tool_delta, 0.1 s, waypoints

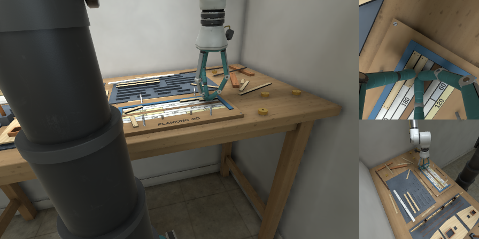R 79 223 538, -2 100 7, 22 7 -97, 2, tips 0 -13 198, 4 2 199, -4 2 199. Base. Camera 1070, -3 49 87, 100 6 0

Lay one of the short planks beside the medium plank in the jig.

R501499500500500500505t500510497i484491493m515491493 B500500500
